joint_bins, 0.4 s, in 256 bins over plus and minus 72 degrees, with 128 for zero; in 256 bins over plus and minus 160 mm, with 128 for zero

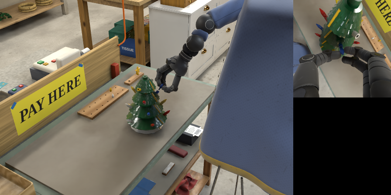R joints 81 83 -109 133 -32 -21 154, 576 -338 199, 45 36 -82, 81 -54 21, 3, tips 0 -14 158, 15 14 160, -15 10 159. Torso joints 865. Base. Camera -152 899 1070, 46 -70 -54, -85 -53 -3

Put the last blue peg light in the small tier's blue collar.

130 127 125 127 129 128 128 3 128 128 128 128 128 128 128 128 128 127 128 128 128
